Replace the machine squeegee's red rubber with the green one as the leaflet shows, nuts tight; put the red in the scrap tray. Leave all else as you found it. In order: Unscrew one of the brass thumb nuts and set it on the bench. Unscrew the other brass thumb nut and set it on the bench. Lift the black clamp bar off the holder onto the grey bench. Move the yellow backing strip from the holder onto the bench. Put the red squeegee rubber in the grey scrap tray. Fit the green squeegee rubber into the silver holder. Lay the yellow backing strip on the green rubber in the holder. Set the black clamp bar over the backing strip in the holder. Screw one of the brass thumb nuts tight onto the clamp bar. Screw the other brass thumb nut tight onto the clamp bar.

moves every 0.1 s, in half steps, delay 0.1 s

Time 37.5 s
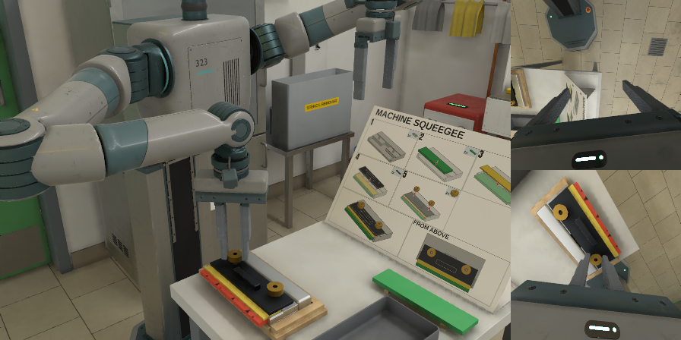C523 R486628449500600500400500492029e411558409 L569570536500600500566500575128e604514612

R499498501500358500500e501492499
R499498501500358500500
R499498501500358500500
R499498501500358500500e504492499
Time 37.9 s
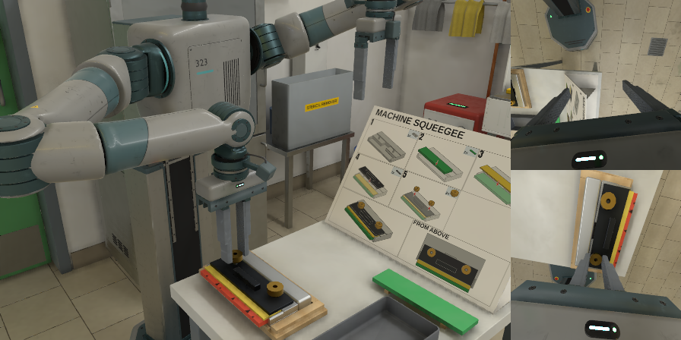C523 R486628449500600500437500422029e411557409 L569570536500600500566500575128e604514612

R499498501500358500500
R499498501499358499500
R499498501499358499500
R499498501500358500500e501494499
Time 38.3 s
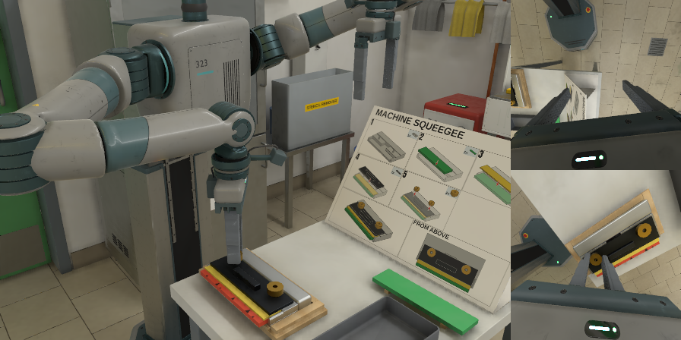C523 R486628449500600500523500403029e411556409 L569570536500600500566500575128e604515612

R499498501500358500500
R499498501500358500500
R499498501500358500500
R499498501500358500500e501494499
